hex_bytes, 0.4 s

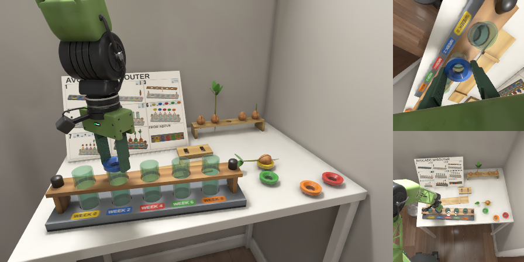R -190 282 449, 1 100 1, -86 0 51, 51. Base. Camera 402, 0 40 92, 100 1 0

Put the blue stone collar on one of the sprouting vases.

80680583380080080099F800800800
